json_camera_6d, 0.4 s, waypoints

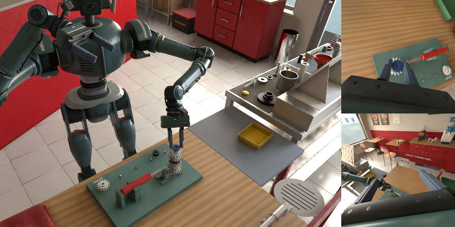R -209 -186 869, 86 50 2, -25 46 -86, 110. L 23 127 1150, 5 100 5, -98 6 -17, 31. Base. Camera 977, 5 -79 -61
{"right": {"position": [-0.209, -0.186, 0.869], "rotation": [0.440, -0.734, -0.518, -0.247, 0.455, -0.855], "gripper": 0.110}, "left": {"position": [0.023, 0.127, 1.150], "rotation": [0.175, 0.042, -0.984, -0.983, 0.055, -0.172], "gripper": 0.031}, "base": [0.000, 0.000, 0.000]}

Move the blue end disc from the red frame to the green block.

{"right": {"position": [-0.209, -0.185, 0.869], "rotation": [0.440, -0.734, -0.518, -0.247, 0.455, -0.855], "gripper": 0.110}, "left": {"position": [0.011, 0.100, 1.168], "rotation": [0.174, 0.043, -0.984, -0.984, 0.054, -0.172], "gripper": 0.026}, "base": [0.000, 0.000, 0.000]}
